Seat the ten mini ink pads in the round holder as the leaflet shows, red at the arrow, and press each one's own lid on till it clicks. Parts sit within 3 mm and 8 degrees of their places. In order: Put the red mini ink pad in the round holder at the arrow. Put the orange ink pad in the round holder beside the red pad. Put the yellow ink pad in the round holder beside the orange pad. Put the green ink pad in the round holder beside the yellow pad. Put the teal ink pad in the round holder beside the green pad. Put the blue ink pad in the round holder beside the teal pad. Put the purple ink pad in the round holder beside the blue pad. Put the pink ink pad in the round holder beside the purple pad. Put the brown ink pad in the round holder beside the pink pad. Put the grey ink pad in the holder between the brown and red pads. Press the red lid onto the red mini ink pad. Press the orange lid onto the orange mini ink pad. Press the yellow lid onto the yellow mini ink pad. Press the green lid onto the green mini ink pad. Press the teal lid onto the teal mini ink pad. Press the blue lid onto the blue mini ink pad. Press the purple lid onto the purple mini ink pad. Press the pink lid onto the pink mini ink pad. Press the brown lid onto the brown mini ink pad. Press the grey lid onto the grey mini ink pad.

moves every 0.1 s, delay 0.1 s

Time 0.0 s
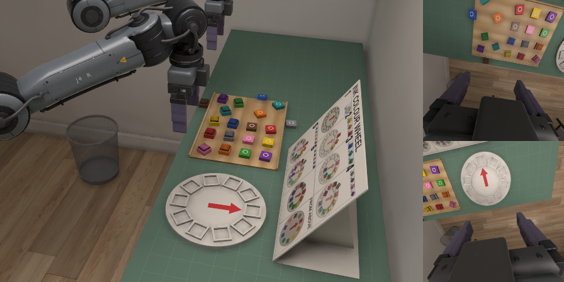C538 R488636446500600500479500402094e409606408 L504645559500600500479500402094e423608524

hold
B501502495
B504508482
B508516465
B512522450
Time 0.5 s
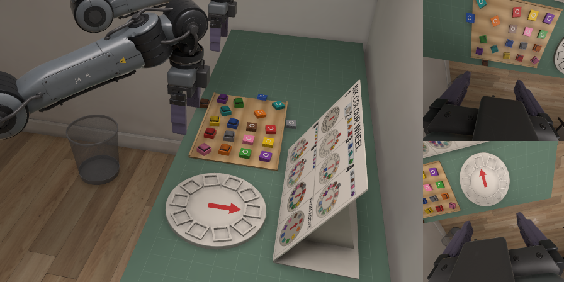C538 R489636443500600500474500404094e409606410 L512646556500600500474500404094e428608525

B515527440
B517529435
B517528436
B514525443
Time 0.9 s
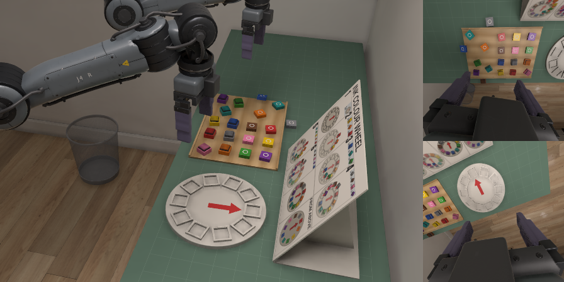C538 R494636435500600500456500410094e409606417 L538645541500600500456500410094e450608527

B511520453
B508514468
B504506485
hold
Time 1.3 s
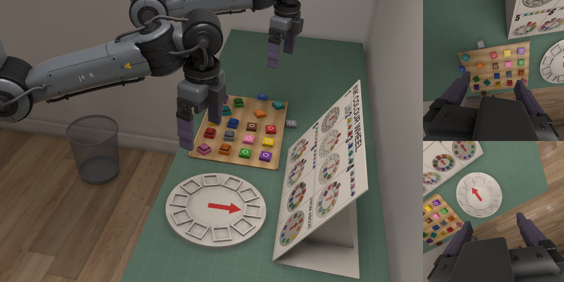C538 R496636430500600500447500415094e409606421 L551645531500600500447500415094e462608526

hold
hold
hold
hold
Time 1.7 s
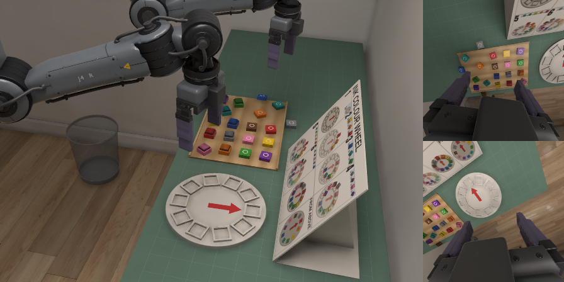C538 R496636430500600500447500415094e409606421 L550645531500600500447500415094e461608526

hold
R500501500 L500501500
R500507500e500507500 L500507500e500507500
R500516500e500516500 L500516500e500516500
R499522500e500521500 L499522500e500521500
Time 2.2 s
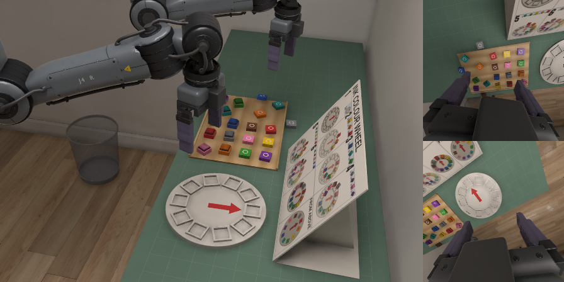C538 R496640430500600500447500415094e409609421 L550649531500600500447500415094e461612526

R500524500e499521500 L500524500e499521500
R500523500e499520500 L500523500e500520500
R500518500e501520500 L500518500e500520500
R500509500e502515500 L500510500e501515500
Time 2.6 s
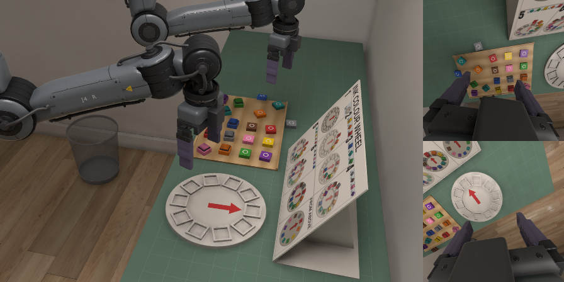C538 R496650430500600500447500415094e409618421 L550659531500600500447500415094e461621526

hold
hold
hold
hold
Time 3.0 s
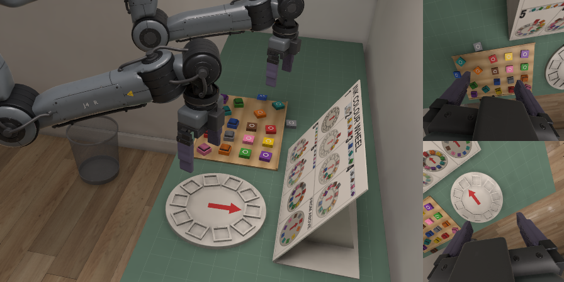C538 R496650430500600500447500415094e409620421 L550659531500600500447500415094e461622526

R499501499 L499502500500500500460
R493504492 L495509499500498500460
R486507484 L490519499500496500460
R478511475 L481530498500495500500
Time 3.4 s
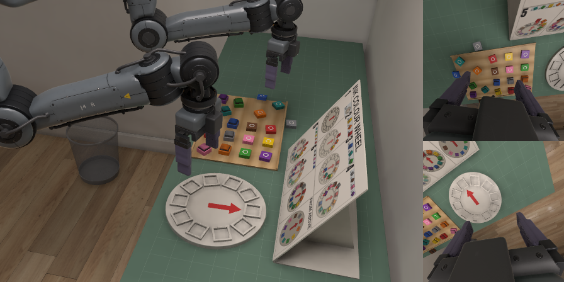C538 R493652427500600500447500415094e406621420 L548664531500600500449500414094e459623526

R472513469 L476536497500495500500
R468515465 L470538496500495500466
R468516463 L467537496500494500500
R468516463 L462533496500494500500
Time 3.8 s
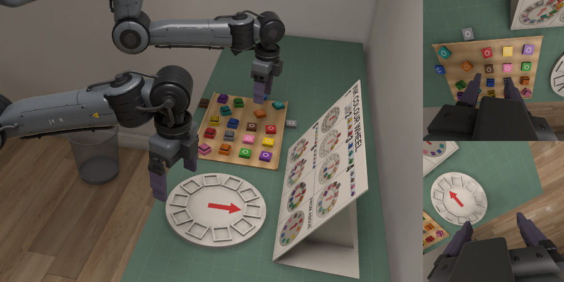C538 R480658411500600500447500415094e392623419 L535680529500600500457500410046e445623524

R468515463 L459528496500494500500
R467516463 L456521495500494499500
R470515466 L459515495500495500500
R481509479 L475508497500497500500
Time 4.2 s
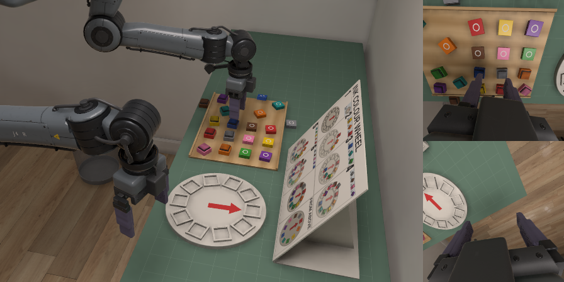C538 R466665395500600500447500415094e380623421 L517690527500600500465500406046e428620522

hold
L502499500
Le501501505
hold
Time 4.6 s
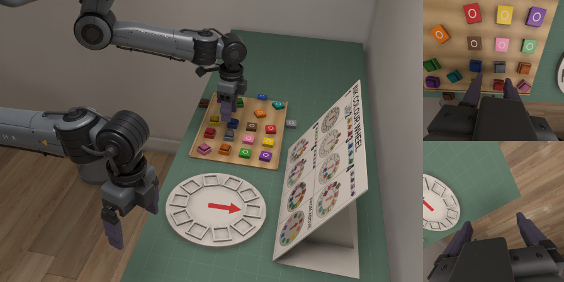C538 R465666394500600500447500415094e379623421 L516690526500600500466500406046e426619523

hold
Le506501503
hold
Le508502504
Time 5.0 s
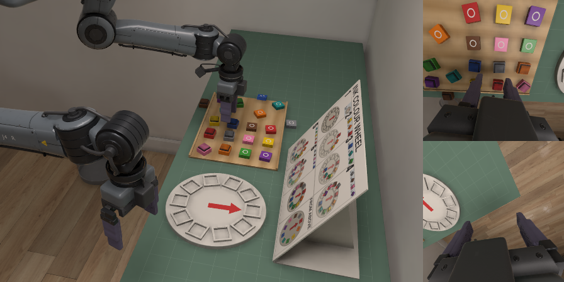C538 R465666394500600500447500415094e379623421 L515690526500600500465500406046e427620525

hold
Le510502505
R497501496 L495501500e508502508
R485507483 L480502499500497500500e489496512
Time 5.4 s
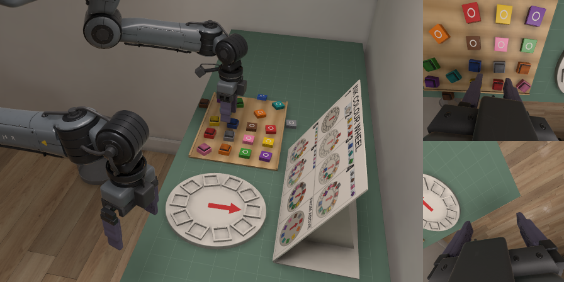C538 R464666393500600500447500415094e379623421 L515690526501600500466500406046e431620528

R473513470 L465504496500495501500
R468515467 L466504495500495501500
R474513471 L479501497500496500500
R482509479 L493499500
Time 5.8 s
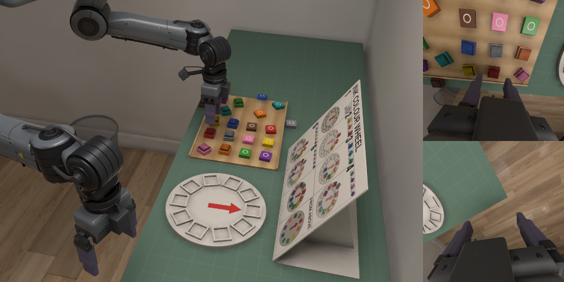C538 R452672380500600500447500415094e375622426 L502691525500600501472501404046e420617534

R488506485 L498500500
R494503492
hold
hold
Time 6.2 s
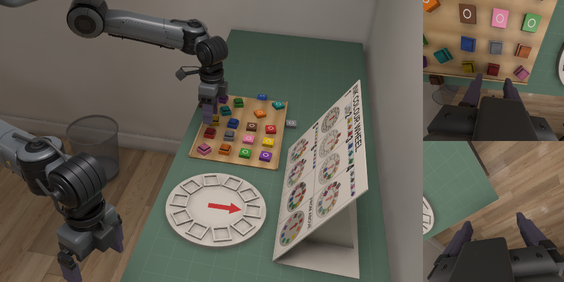C538 R449673376500600500447500415094e375622427 L501691525500600500473500404046e419616534

hold
L500511500
L500523500
L500527502
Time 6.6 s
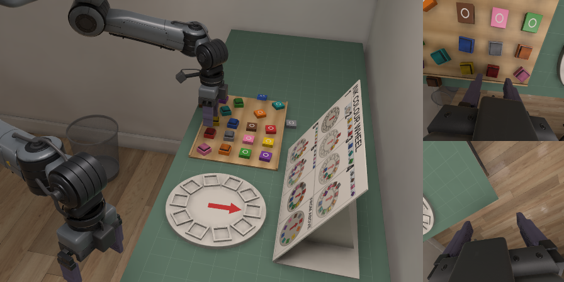C538 R449673376500600500447500415094e375622427 L502696525500600500473500404046e421616540

R500500500 L499525501
L499520500
L500514500
L501507500
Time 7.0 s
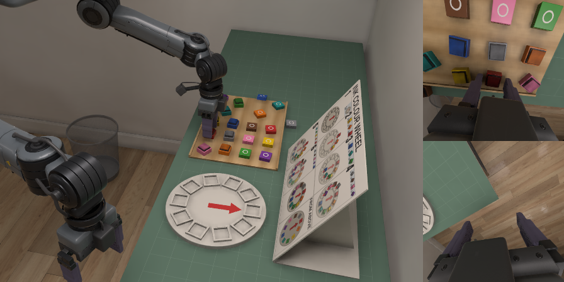C538 R449673376500600500447500415094e375622427 L501705525500600501473500404046e424615547

hold
L500500500
L500500500500500500474
hold
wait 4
